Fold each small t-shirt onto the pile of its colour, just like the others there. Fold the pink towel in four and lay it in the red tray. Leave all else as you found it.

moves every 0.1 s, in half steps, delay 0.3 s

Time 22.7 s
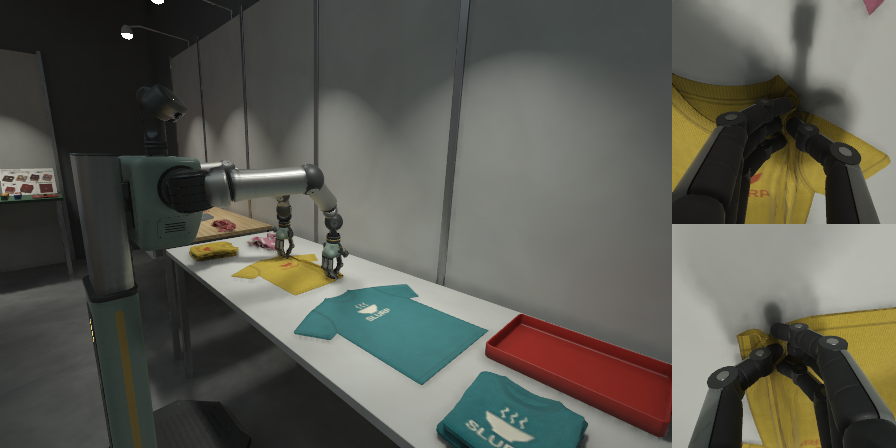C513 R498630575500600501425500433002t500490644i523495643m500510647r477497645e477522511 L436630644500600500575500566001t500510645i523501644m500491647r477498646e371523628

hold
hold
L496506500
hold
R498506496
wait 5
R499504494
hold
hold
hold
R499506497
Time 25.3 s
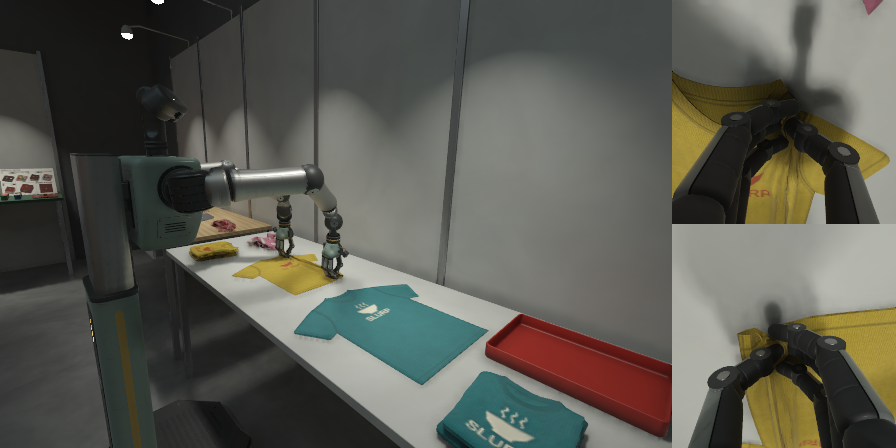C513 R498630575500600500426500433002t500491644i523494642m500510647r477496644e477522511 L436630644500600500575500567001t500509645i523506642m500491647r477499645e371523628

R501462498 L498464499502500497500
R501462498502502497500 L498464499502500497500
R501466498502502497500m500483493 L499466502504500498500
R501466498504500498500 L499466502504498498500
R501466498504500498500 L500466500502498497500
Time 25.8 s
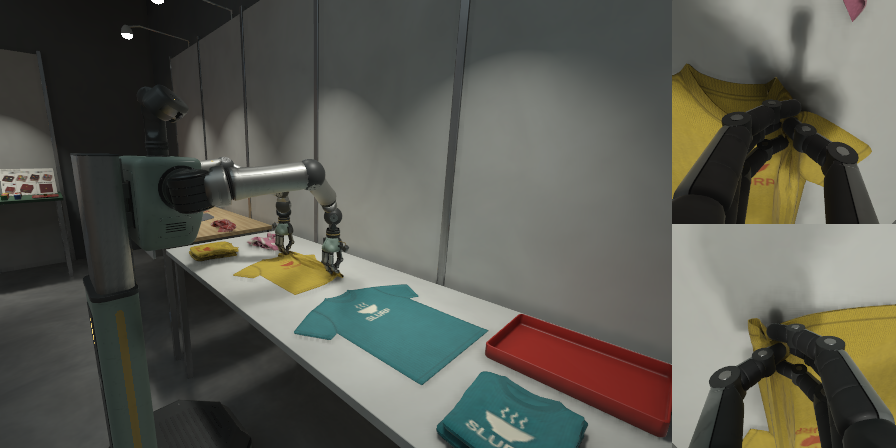C513 R498621576503600502425504434000t500493643i523493642m500511648r477496644e477517509 L437621644503600503575496567001t500508644i523506641m500490648r477499645e368519630

R501464498502500497500 L500466500502500497500
R501466498502500497500 L499466502502500497500
R501468498 L499466502504500498500
R501472498501500498500 L499472502
R501480498501500498500 L498482499501500498500
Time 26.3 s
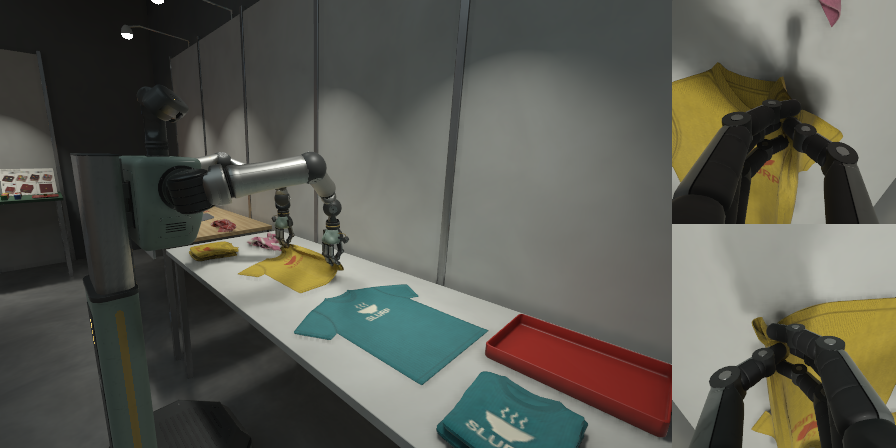C513 R499613576505600504426507433000t500493643i523493641m500511648r477496644e478512505 L437614645505600505574493567001t500508644i523507641m500490648r477499645e365513631

R501488498 L498490499
hold
hold
hold
L498498499
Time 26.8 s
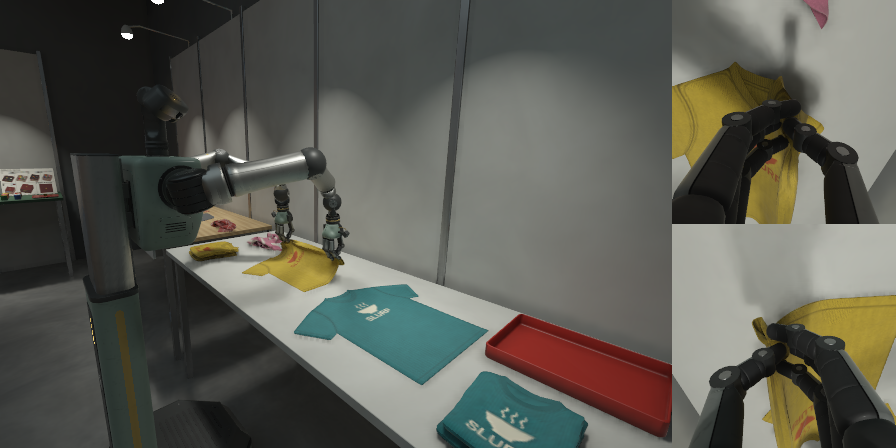C513 R500609576506600505426508433000t500493643i523493641m500511648r477496644e478509504 L437609645506600506574491567001t500508644i523507641m500490648r477499645e364511631

hold
R497492498e497494508 L498490499e508494495
R498476499e497478508 L498476499e508478495
R499460497e499464506 L497460498e508464495
R498450496e497458505 L497450498e507458497
R498448496e497458505 L496446500e505458496
R498454499e499464506 L496454500e507464497
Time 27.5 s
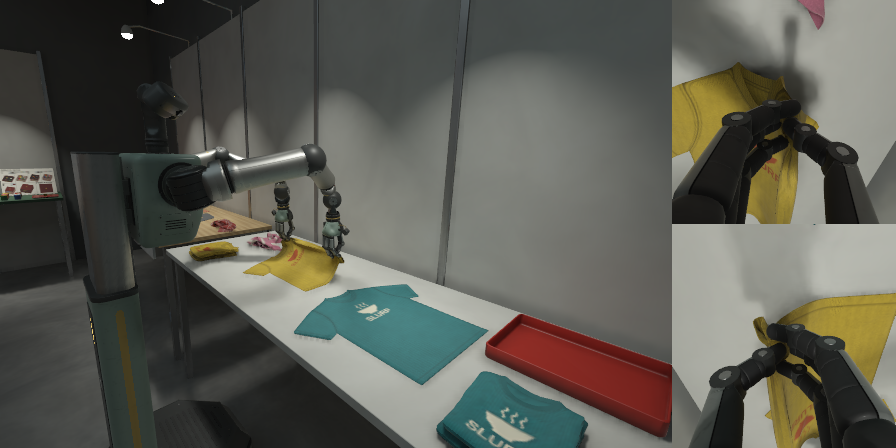C513 R500604576506600505426508433000t500493643i523493641m500511648r477496644e478504504 L438605645506600506574491567001t500508644i523507641m500490648r477499645e364506631

R498458499e499464506 L498458499e507464497
R499464497e499466506 L498464499e509466496
R499478497e499478509 L498478499e509478496
hold
hold
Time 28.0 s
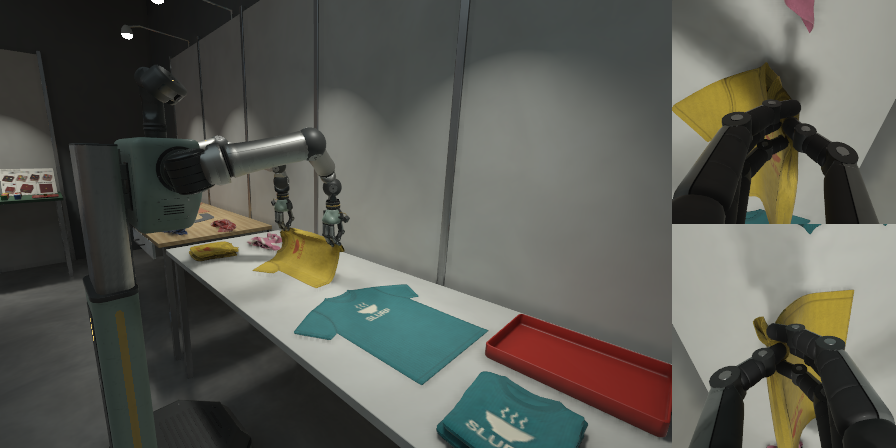C513 R500592576506600505426508433000t500493643i523493641m500511648r477496644e478493504 L438593645506600506574492567001t500508644i523507641m500490648r477499645e364494631

hold
hold
hold
R498498496
hold
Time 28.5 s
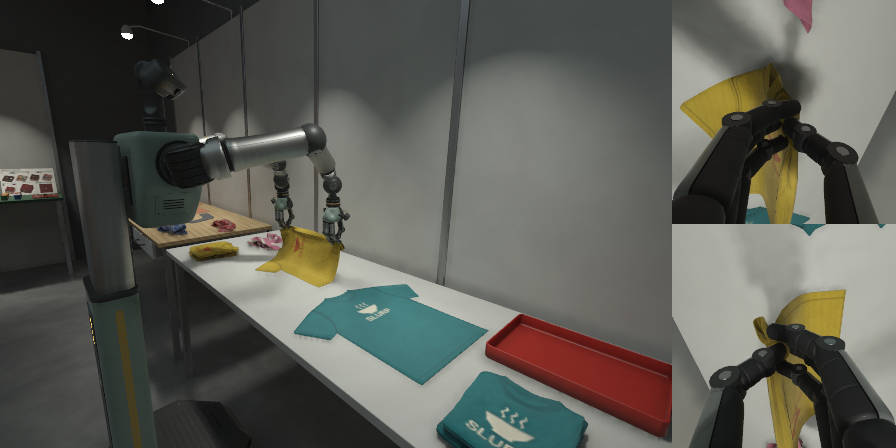C513 R500592576506600505426508433000t500493643i523493641m500511648r477496644e478492504 L438592645506600506574492567001t500508644i523507641m500490648r477499645e364493631

R502490501502502497500 L501490503501500498500
R506478506503502495500 L506478506505500496500
R509462508506500494500 L511460509506500494500
R513450513508500491500 L513448513508500491500
R517442515509500489500 L515444514509500489500
R515442514509500489500 L517442515509500489500
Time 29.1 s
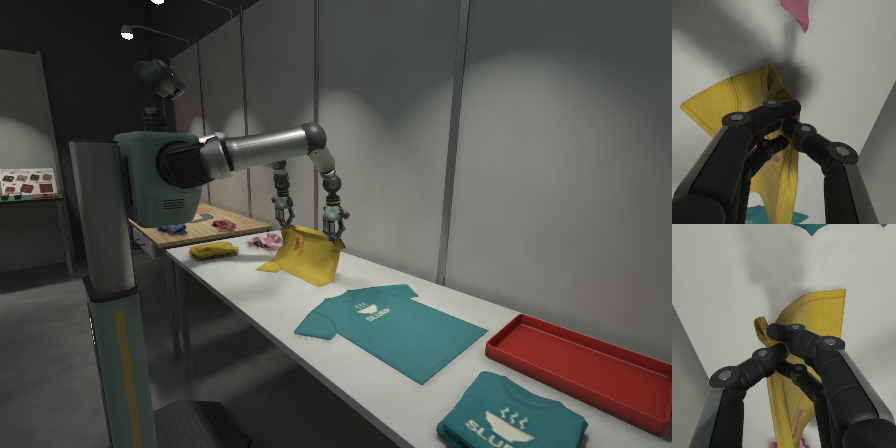C513 R501589577509599507426511434000t500493643i523493641m500511648r477496644e478489503 L439589646508599508574489566001t500508644i523507641m500490648r477499645e363491630

R515444514511500490500 L518442513508500491500
R515446514510500492500 L518442513508500491500
R517444515508502491500 L516444512508500491500
R517442515508502491500 L515444514508500491500
R515442514508500491500 L514444516508500491500m500517493
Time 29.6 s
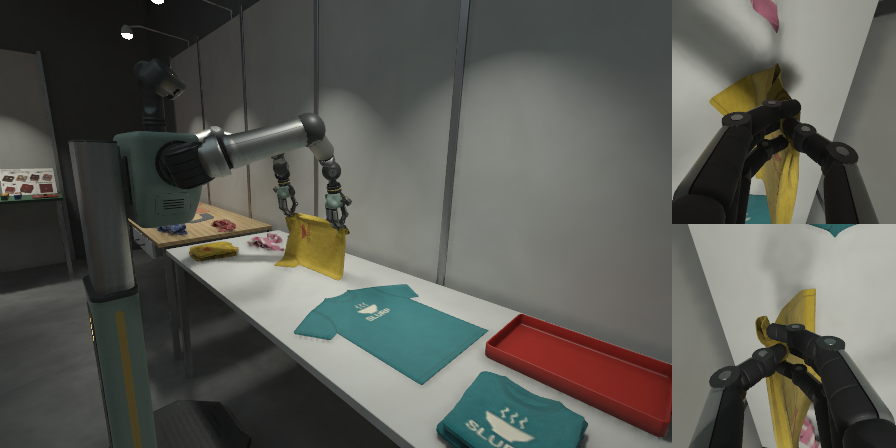C513 R506573582518597516427524436000t500493643i523493641m500511648r477496644e477483499 L445573651518597516572476565000t500508644i523507641m500490648r477499645e360484630

R514442511508500491500 L515440514508500491500
R514442511507500493500e488474504 L513442513507500493500
R514442511507500493500 L513442513507500493500
R514442511505500492500 L513442513507500493500
R514442511507500493500 L513442513507500493500
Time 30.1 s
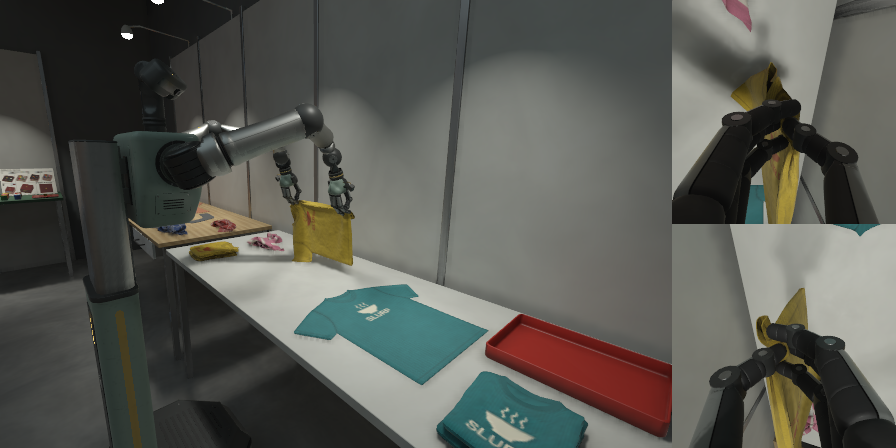C513 R511557587526594523429534438000t500494643i523493641m500511648r477496644e475476498 L449557656525594523570466563000t500507644i523507641m500489648r477499645e358478628

R511452509507500493500 L511452509506500494500
R508464505 L508464505506500494500
R503480502502500497500 L503478502
hold
hold
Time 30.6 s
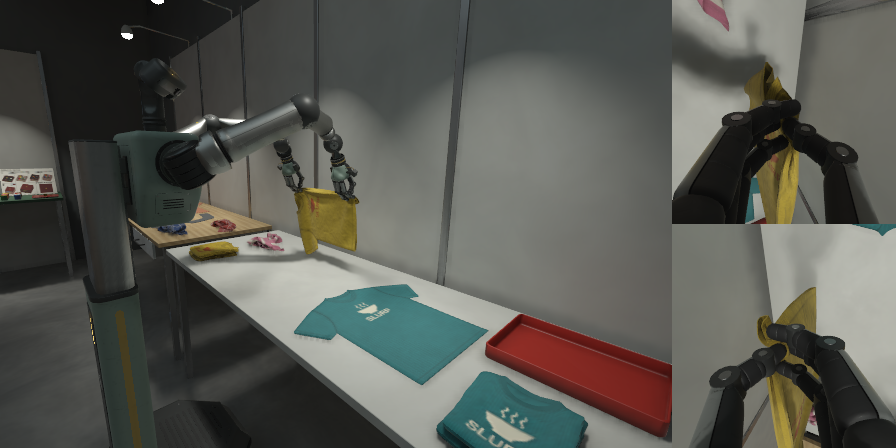C513 R515544590531591528432542440000t500494643i523493641m500511648r477496644e473471498 L453544659531591528568458560000t500507644i523507641m500490648r477499645e358473626

hold
hold
hold
hold
hold
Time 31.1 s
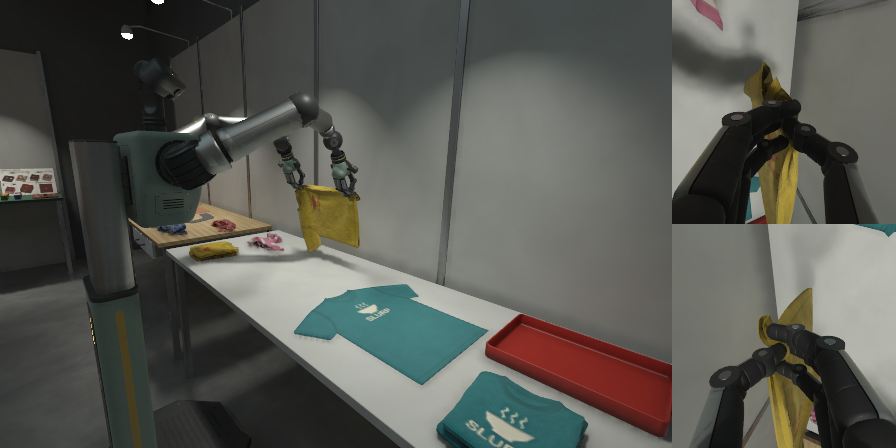C513 R515543590532590528432543440000t500494643i523493641m500511648r477496644e473470497 L454543659531591528568458560000t500507644i523507641m500490648r477499645e358472626

hold
hold
hold
hold
hold
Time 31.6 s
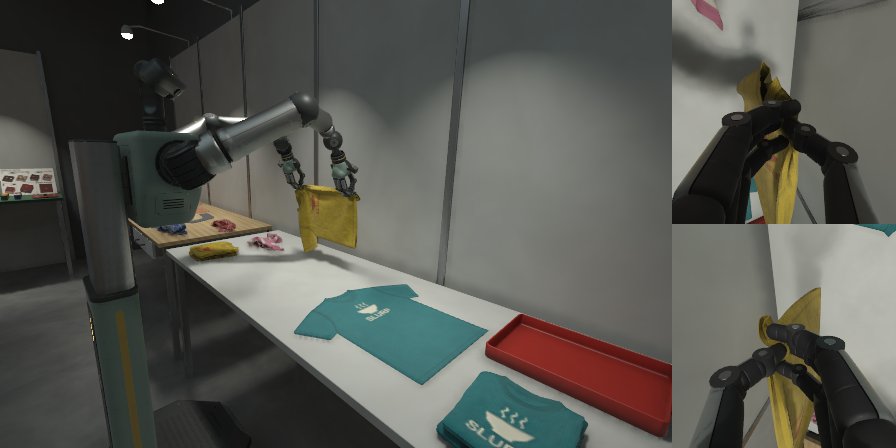C513 R515543590532590528432543440000t500494643i523493641m500511648r477496644e473470497 L454543659531591528568458560000t500507644i523507641m500490648r477499645e358472626

hold
hold
R491502492 L491504492e498498499
R483508485 L483510485
R476516478 L474516477r500509496
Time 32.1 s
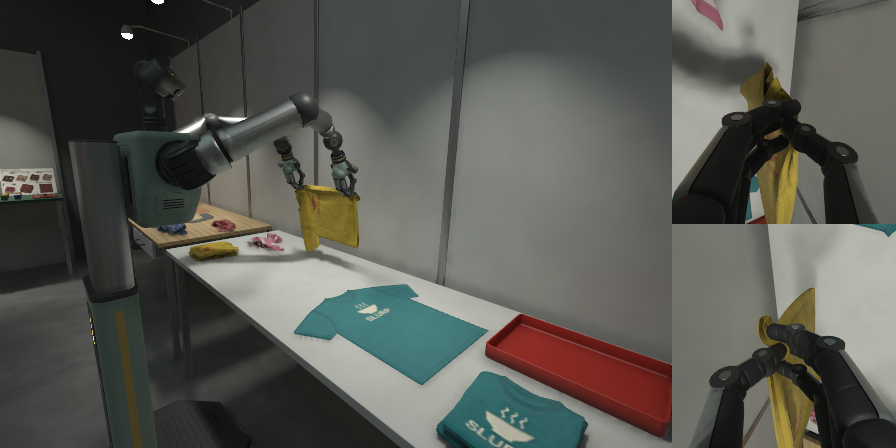C513 R515543590532590528432543440000t500494643i523493641m500511648r477496644e473470497 L454543659531591528568458560000t500507644i523507641m500490648r477499645e358472626

R470520472 L469522474498500499500
R467526470 L466526472
R469528471 L468528473i500501500
R470530472 L469530474
R472530473 L471530475
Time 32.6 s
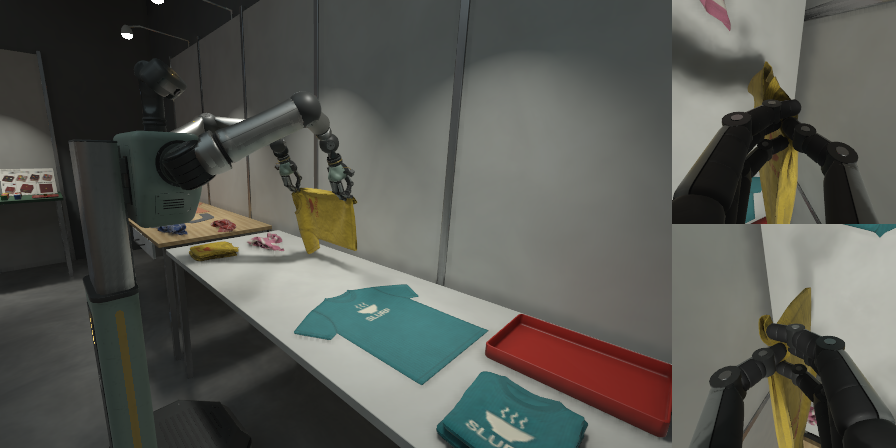C513 R509548585532590528432543440000t500494643i523493641m500511648r477496644e475471491 L447549654532591528568458560000t500507644i523507641m500489648r477500645e351473629

R472532473 L471532475
R472532473e506508490 L471532475
R473532476 L471532475
R473532476 L471532475
R471534475 L470534476
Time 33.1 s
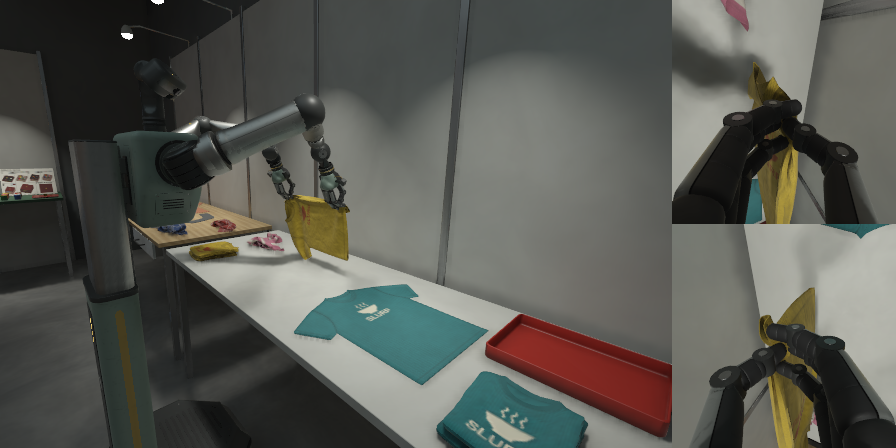C513 R502556579532590528432543440000t500494643i523493641m500511648r477496644e478474485 L441557647532591528568458560000t500507644i523507641m500489648r477500645e345476633

R472534473 L471534475
R474532474 L471532475e492510505
R472532473 L471532475
R472532473 L471530475
R471532475 L471532475
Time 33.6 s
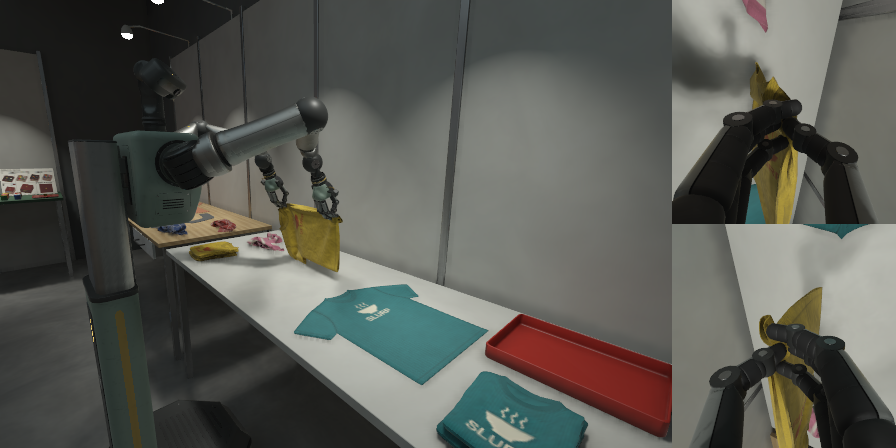C513 R495566572532590528432543440000t500494643i523493641m500511648r477496644e480477481 L433566641532591528568458561000t500507644i523507641m500489648r477500645e341480636

R471532475 L470534476
R474532474e504510498 L472532478
R472532473 L471532475
R471530475 L471532475
R472532473 L471532475
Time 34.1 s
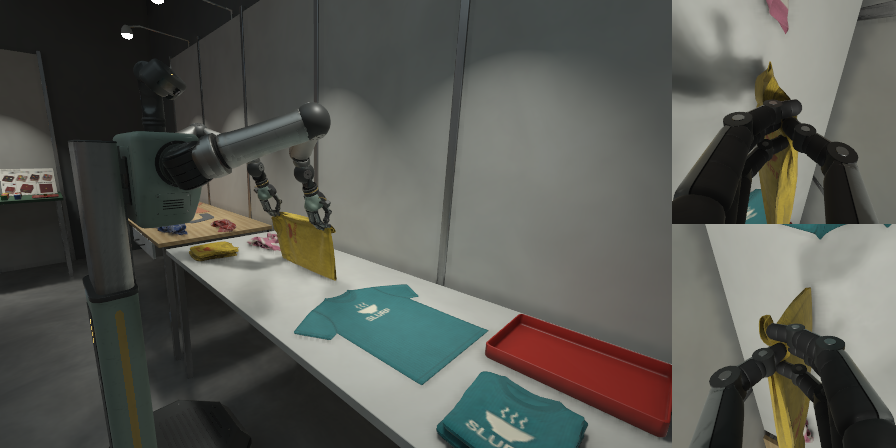C513 R487575566532590529432543440000t500494643i523493641m500511648r477496644e482481479 L426575634532591528568458560000t500507644i523507641m500489648r477500645e338483638

R474532474 L471532475
R471534475 L471532475
R473532476 L473530476e503510502
R478524479 L477524481
R485516483 L483518485
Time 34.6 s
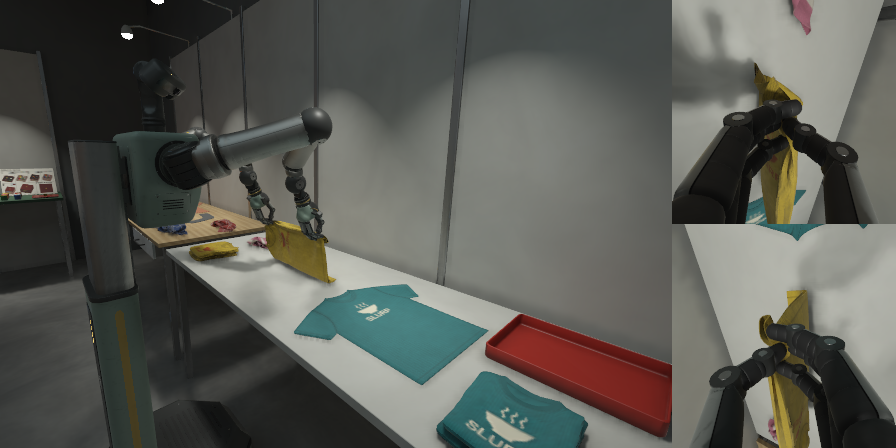C513 R479585559531591528432542440000t500494643i523493641m500511648r477496644e483485478 L418585627532591528568458560000t500507644i523507641m500489648r477500645e337488639

R492508490 L489508491
hold
R498498499
hold
hold
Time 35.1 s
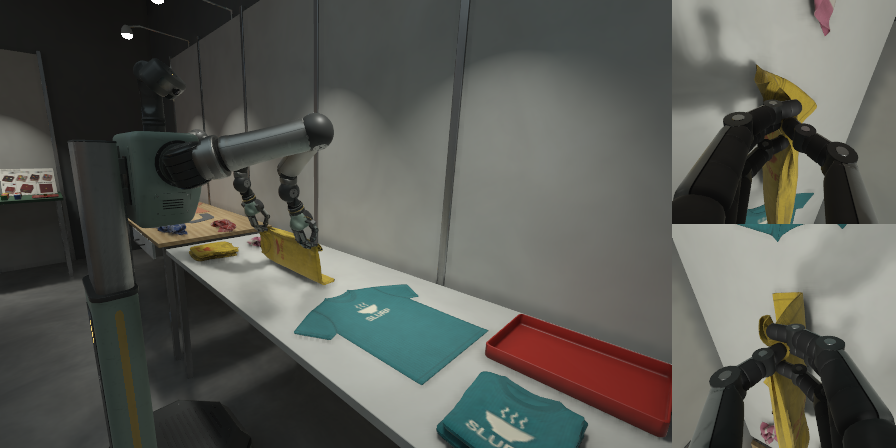C513 R476590555531591529432542440000t500494643i523493641m500511648r477496644e484487478 L414590624532591527568458561000t500507644i523507641m500489648r477500645e337489640

hold
hold
hold
hold
hold
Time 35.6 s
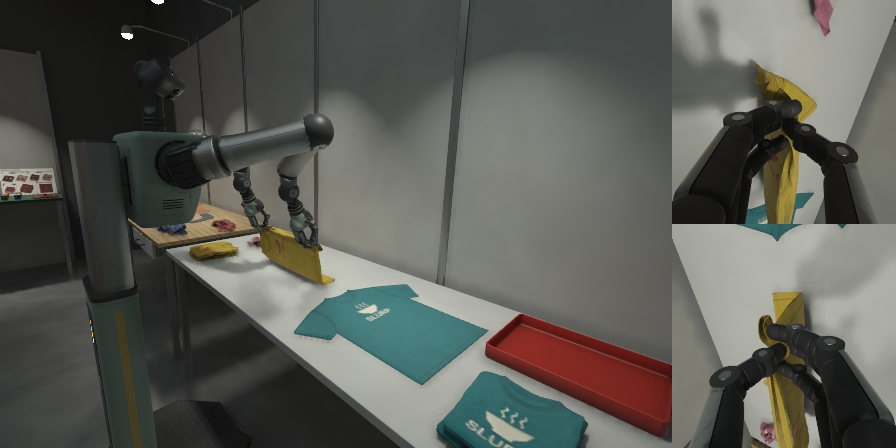C513 R476589556531591528432542440000t500494643i523493641m500511648r477496644e484487478 L414590624532591527568458561000t500507644i523507641m500489648r477500645e337489640

hold
hold
hold
L498500499
hold
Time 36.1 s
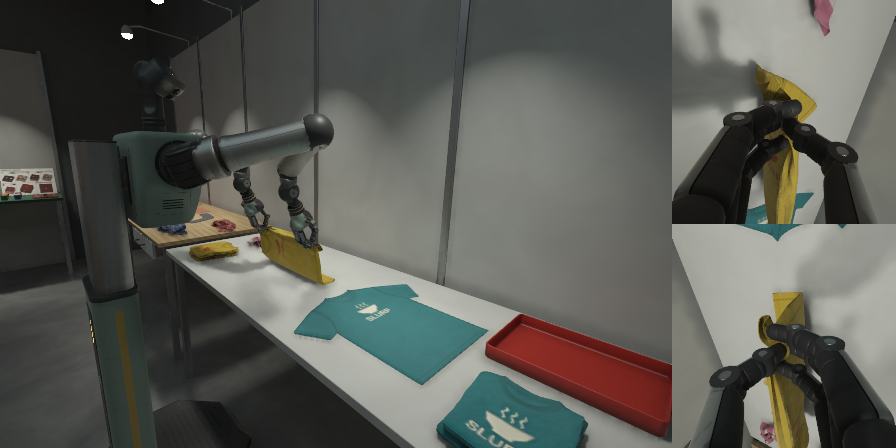C513 R476589556531591528432542440000t500494643i523493641m500511648r477496644e484487478 L414590624532591527568458561000t500507644i523507641m500489648r477500645e337489640

hold
hold
hold
hold
hold
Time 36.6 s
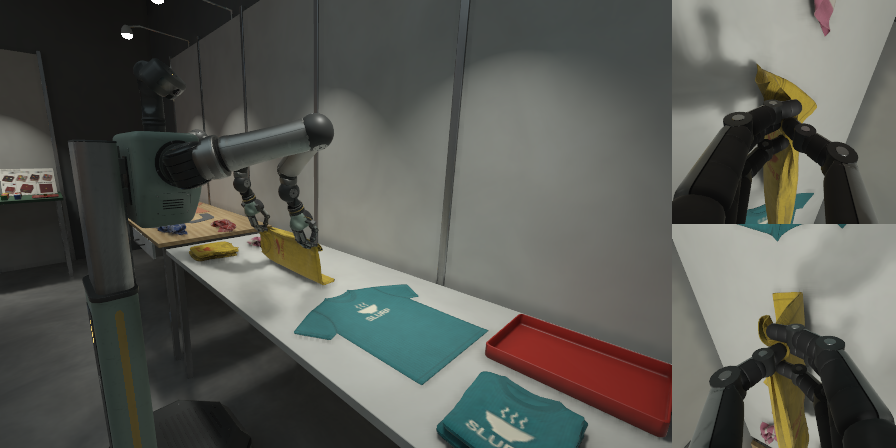C513 R476589556531591528432542440000t500494643i523493641m500511648r477496644e484487478 L414590624532591527568458561000t500507644i523507641m500489648r477500645e337489640

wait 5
R493502493 L492502495
R485508486 L484506488
R478512479 L477512481
R472516473498500499500 L471516475
R470520472e501506510 L469518474503498499500
R469520474e501506510 L469520474
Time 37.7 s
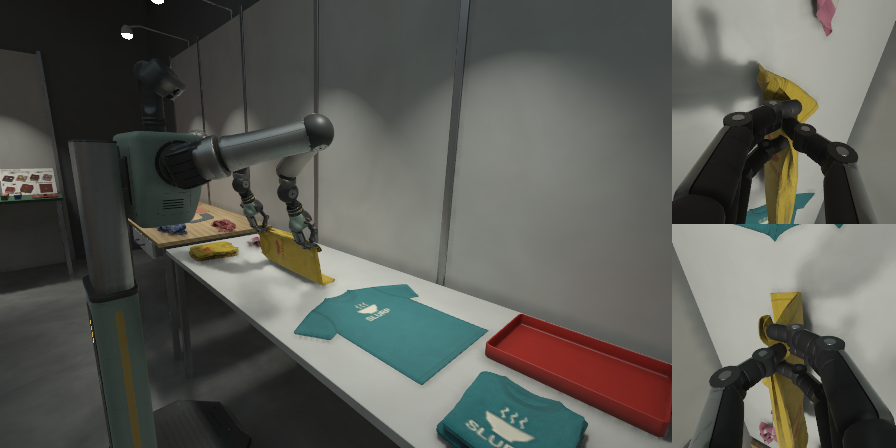C513 R474591554531591529432542440000t500494643i523493641m500511648r477496644e484488478 L413591622532591527568458561000t500507644i523507641m500489648r477500645e336490640

R473520476e502510508 L471522475
R474522474 L473522476
R473524476 L473524476
R473524476501500498500e506532506 L472524478
R474524477e509544501 L473524476501500498500e505530503
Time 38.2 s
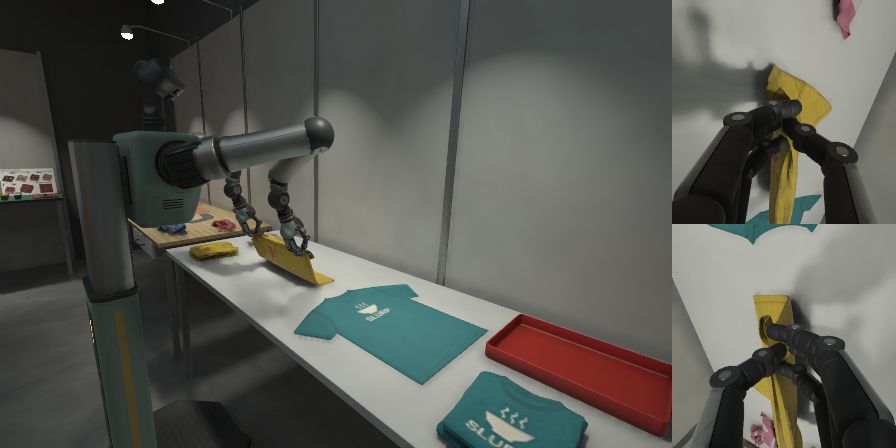C513 R466596547532591528432542440000t500494643i523493641m500511648r477496644e485491480 L405597616532590529567457561000t500507644i523507641m500489648r477500645e338493640

R475526475501500498500 L474526477e501540506
R475528475 L474528477503500499500e502542504
R474528477501500498500 L473528479503500499500e511536502
R475528480 L475528480502500497500e513524501
R476530478501500498500 L474530477e512524500
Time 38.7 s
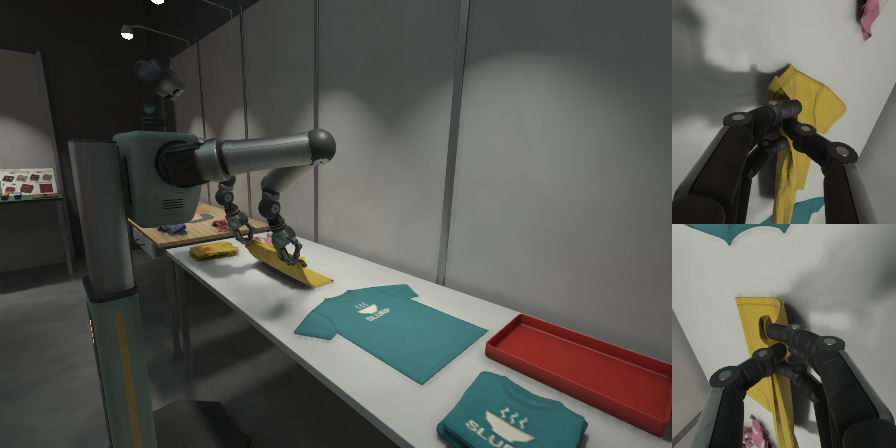C513 R459604541533590529433543440000t500494643i523493641m500511648r477496644e486499482 L398604610533590529567456560000t500507644i523507641m500490648r477500645e339502641

R475528475502500497500 L474528477501500498500e512530500
R475528475 L476528478503500499500e506548501
R476528478504500498500 L476528478504500498500e499558502
R477530481504500498500 L476530478503500495500e501548498
R476532478502502497500 L475532480e506538494
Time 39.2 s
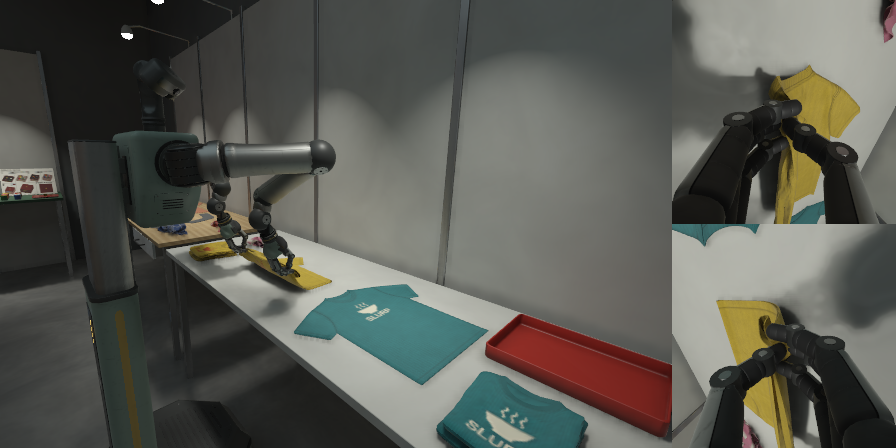C513 R453612535534589530434545440000t500494643i523493641m500511648r477496644e485507488 L392612604534589531566454559000t500507644i523507641m500490648r477500645e342511641

R476530478502500497500 L476530478502500497500e511536493
R478528479502500497500 L478528479502500497500e513534491
R476528478502500497500 L476528478504500498500e515540491
R474528477 L474528477e515540491
R476526478e479536541 L474526477e511534490
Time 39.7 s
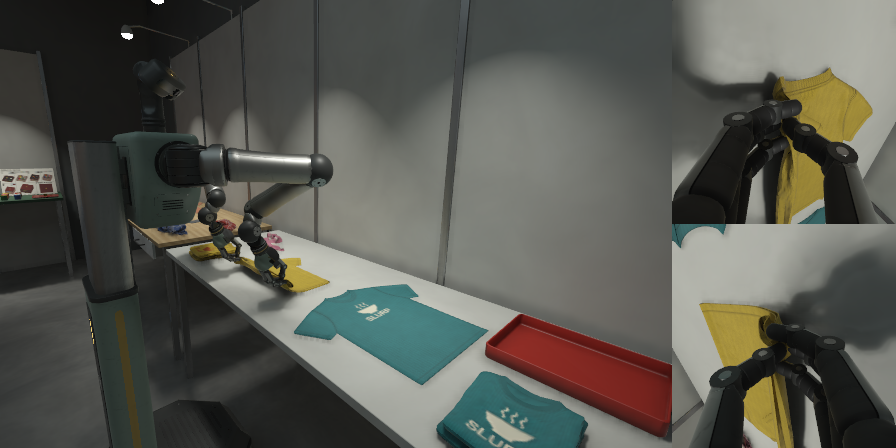C513 R446621529536587532435549442000t500494643i523493641m500511648r477496644e483517496 L385621598537587533565451558000t500507644i523507641m500490648r477500645e345522640

R479522480501502498500e481532542 L479520480
R485514486e484524530 L485512486
R492506490e494512513 L491506492
Re500504500
hold
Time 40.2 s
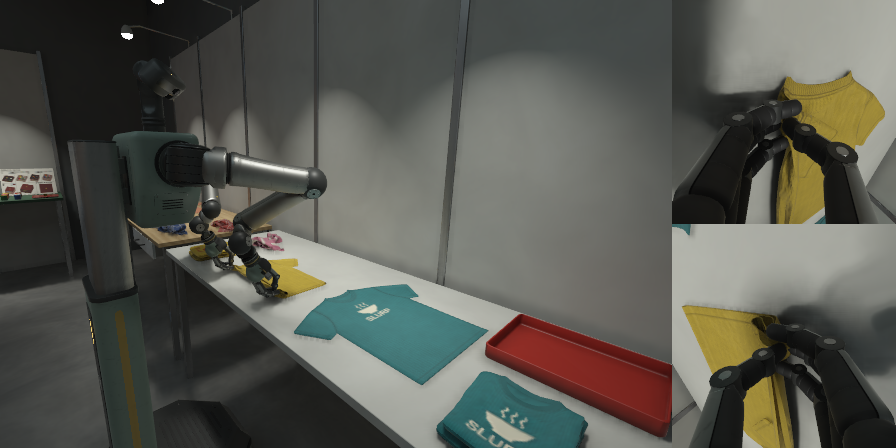C513 R441627525537587533435550442000t500494643i523493641m500511648r477496644e478527506 L380627594537586534565450557000t500507644i523507641m500490648r477500645e348532637

hold
R492498495499500502500e495494508 L494498491497500501500
R486498489496500502500e492494521 L487496487496498502500
R482498487496500502500e490496527 L483496485497498505500
R484498488498500503500e486492522 L486498484498500503500
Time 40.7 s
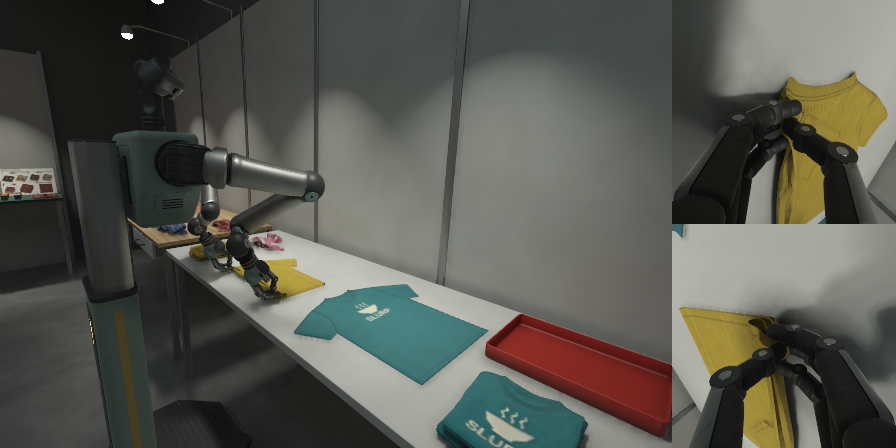C513 R441628524537587533435550442000t500494643i523493641m500511648r477496644e477527507 L379628593537586534565450557000t500507644i523507641m500490648r477500645e348531637

R492498490 L492498490499500502500
hold
hold
R497498498
hold
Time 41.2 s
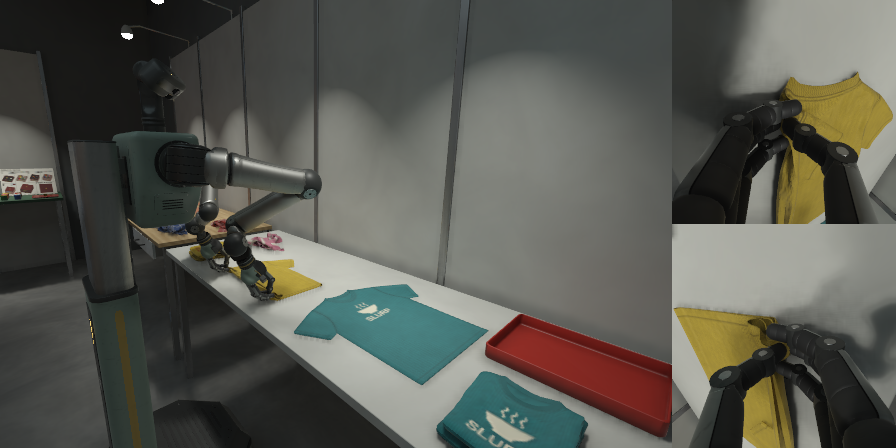C513 R438628522535588531434547441000t500494643i523493641m500511648r477496644e475526511 L376628590535588531566453559000t500507644i523507641m500489648r477500645e350535635

hold
hold
hold
R496496495t500516491i500500501m500484493r500495497 L498496496t500482489i500499500m500516493r500508496
R496496495497500501500t500505496i500511503m500494496r500506500 L496496495499500502500t500493495i500489503m500506496r500497499
R496496495t500487501i500526505m500508499r500522503 L496496495t500511500i500477505m500491499r500486501
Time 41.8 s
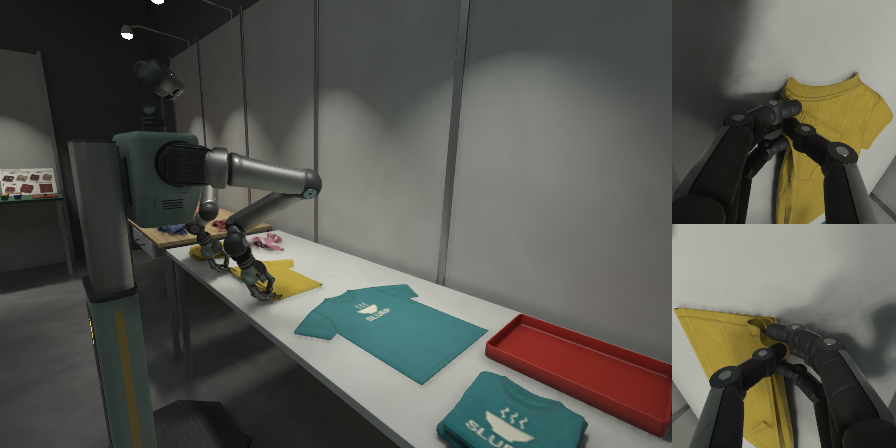C513 R438628522535588531434547441000t500494643i523493641m500511648r477496644e475526511 L376628590535588531566453559000t500507644i523507641m500489648r477500645e350535635

R495496497499500502500t500477502i500530504m500514499r500526503 L496494495499500502500t500522502i500473505m500484499r500474502
R493494496t500477503m500517500r500521502 L497494493497500501500t500524502i500479502m500483499r500476501
R495494497499500502500t500485501i500515500m500511500r500516500 L497494493497500501500t500516501i500483501m500489500r500484500
R495496497i500508500r500509500 L496494495499500502500t500507500
R495496497499500502500t500497500 L496494495499500502500r500498500
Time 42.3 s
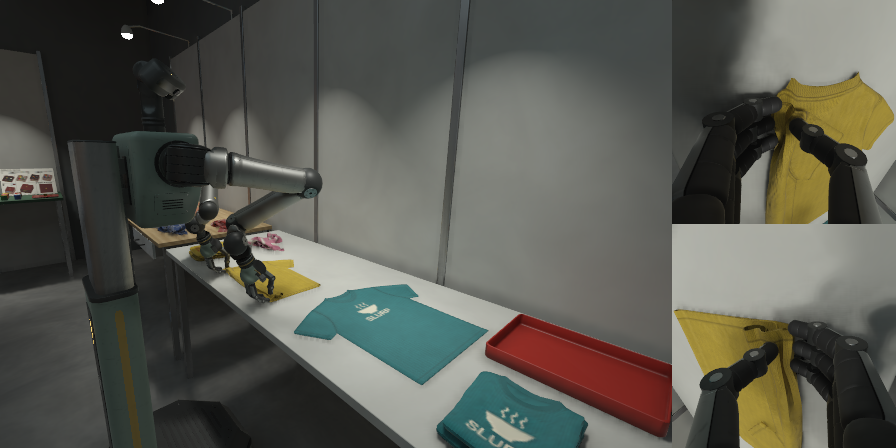C513 R437627521534589530434545440028t500477644i523520646m500523647r477519647e476525511 L376627590534589530566455560028t500523645i523482646m500477647r477478647e349534636

R495496497 L499496494499500502500
R495494497499502502500 L498496496499500502500e507484500
R493494496 L496494495499500502500e517478499
R495496497499500502500 L496494495499500502500e514480500
R496498495 L498496496499500502500e507488500
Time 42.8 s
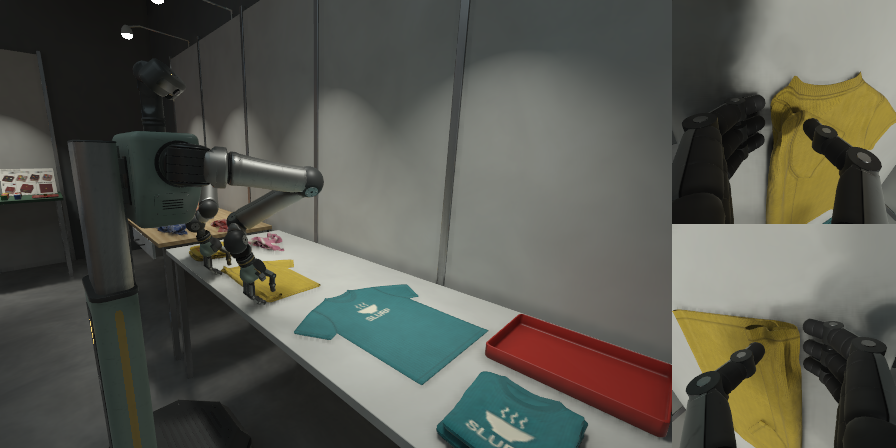C513 R436626521533590528432543440040t500470645i523528646m500528647r477528647e476524510 L375626589532590529567457560040t500529645i523472647m500472647r477472646e349532636

Le500494500
hold
hold
R495492497495500504500 L496492495498500503500
R493482496492500509500 L495482492493500507500
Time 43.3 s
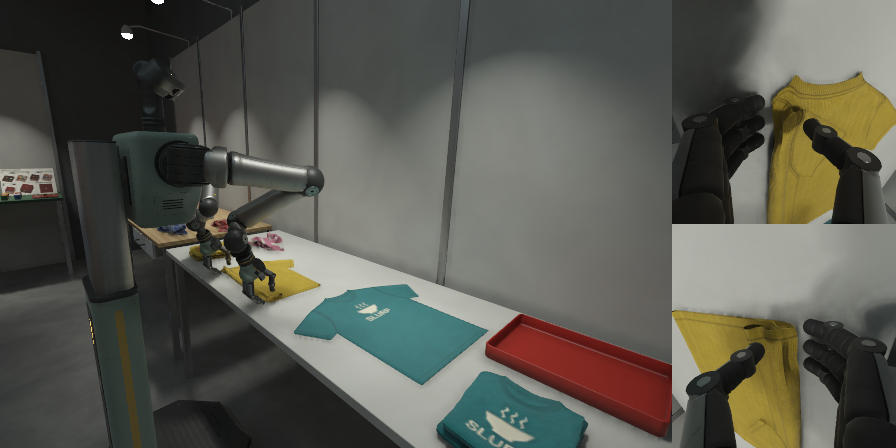C513 R436626520532591528432542440040t500470645i523528646m500528647r477528647e477523509 L375626589531591528567458561040t500529645i523472647m500472647r477472646e351529636

R493472496490500513500 L495472492490500513500
R492466497486500515500 L497466493488500516500
R494462501486500515500 L499464497486500515500
R501462506489500514500e524466428 L503462502486500515500e446474518
R509464508489500514500e522474424 L509464508487500513500e455466512
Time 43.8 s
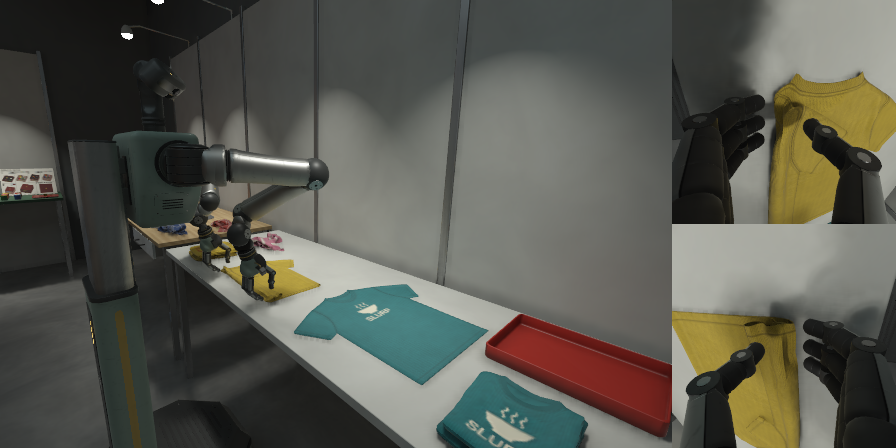C513 R435621519524595520429532437040t500470645i523528646m500528647r477528647e482515500 L374621588524595522571468563040t500529645i523472647m500472647r477472646e348522639

R514466508489500514500 L513466510490500513500e478450510
R513470510491500511500 L514470511491500511500e488454504
R511480509493500507500 L511478509493500507500e485470505
R504490505 L504488505
R501494503
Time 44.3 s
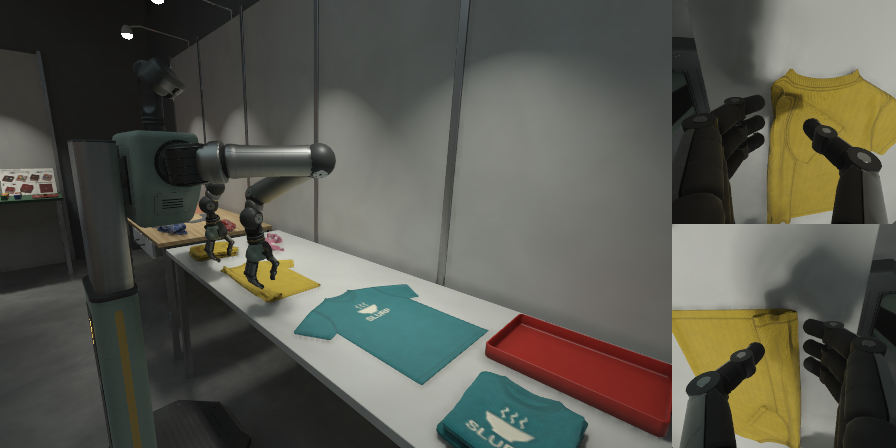C513 R438612522512599510426516434040t500470645i523528646m500528647r477528647e486505485 L377612590512599511574484566040t500529645i523472647m500472647r477472646e339511642

hold
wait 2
R498498499
R502498504 L508500503499500502500t500499500m500501500
R511498512499500502500t500504500i500498500m500498500r500498500 L524498510t500496499i500502499m500503499r500502499
R523498519t500501500i500499500m500499500r500499500 L546498521499500502500t500499500i500501500m500501500r500501500
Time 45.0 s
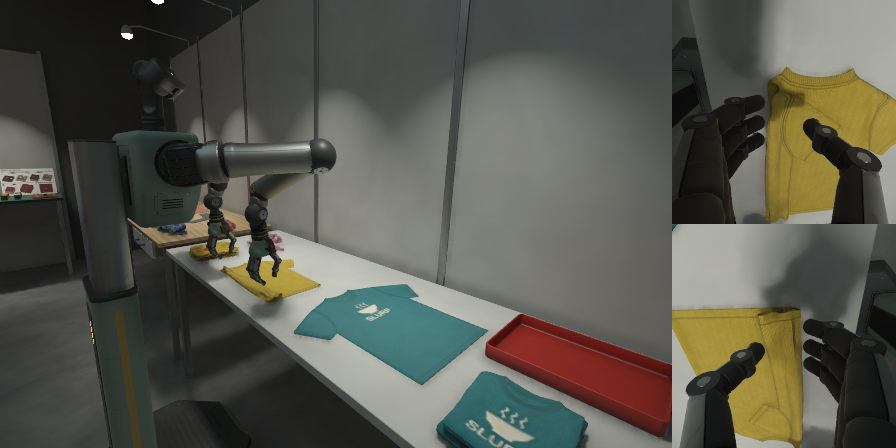C513 R438611522511599509426514434040t500470645i523528646m500528647r477528647e486504484 L377611591511599510574486566040t500529645i523472647m500472647r477472646e338509642

R532500527498500503500t500503500i500499500m500498500r500498500 L565498529498500503500t500497500i500501500m500501500r500501500
R536500532497500505500t500507498i500496499m500496499r500495499 L573498534495500504500t500494499i500503500m500503500r500503500
R540500534497500505500t500501500i500500501m500499500r500499500 L573500534495500504500t500500501i500500501m500500501r500499500
R540498534498500503500t500498500i500500501 L573500534496500502500i500501500m500499500r500501500
R538498533498500503500t500497501 L570500535498500503500m500499500e537490490
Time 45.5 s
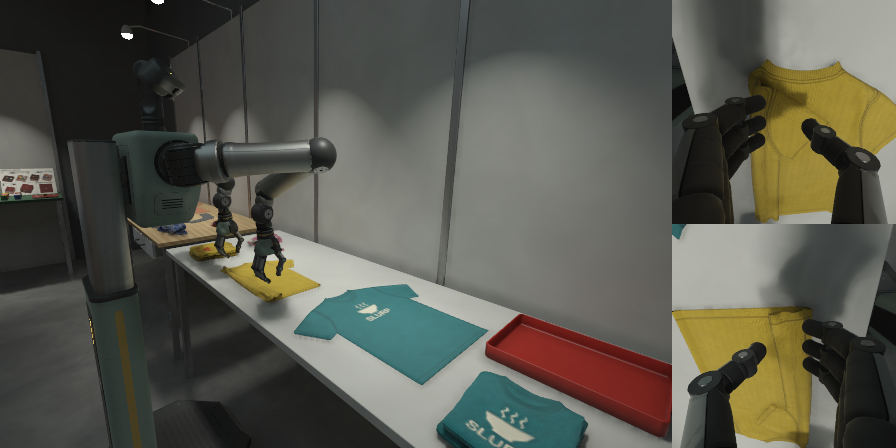C513 R444611528509599507426511434036t500473645i523527646m500526647r477527647e486503480 L389611596508599508574489566036t500527645i523473646m500474646r477473646e342508641

R536500532497500505500 L570498535497500505500t500502500
R538500533497500505500 L569498534497500505500
R538500533498500503500e498494515 L567500532496500502500
R536500532498500503500 L565502536496500502500
R536500532498500503500 L563500535496500502500
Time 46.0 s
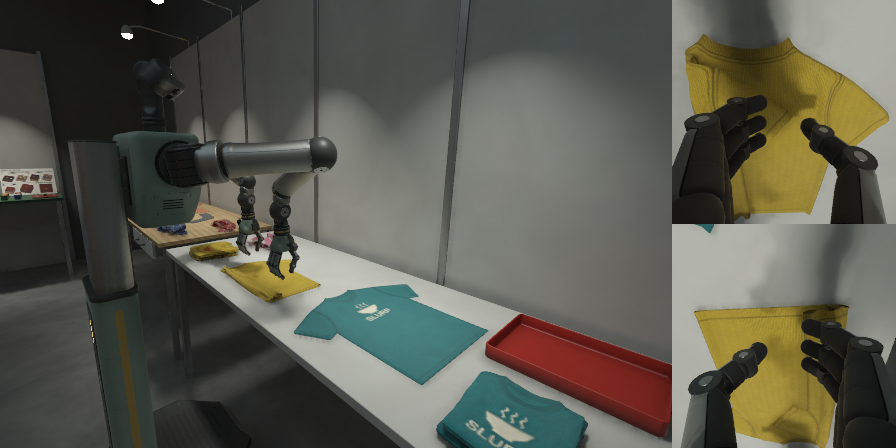C513 R455611537504600504426506433035t500473645i523526647m500525646r477526646e486502480 L409611606503600504575495566036t500527645i523474646m500474647r477474646e352507638

R535502531498500503500 L561500534498500503500
R536506532498500503500 L561506534498500503500
R536512529 L558514532
R533526530 L555526532
R533540530 L555540532
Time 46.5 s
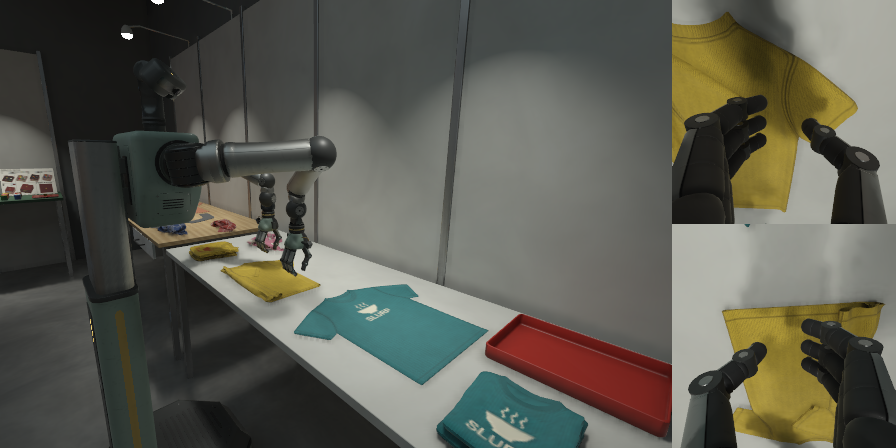C513 R467612547500600501425501433035t500473645i523526647m500525646r477526646e486502485 L428612617499600500575501567036t500528645i523474646m500474647r477474646e364508632

R530544528 L547544527
R523536519 L537536521
R513522510 L520522513
R505506503 L507508504
hold
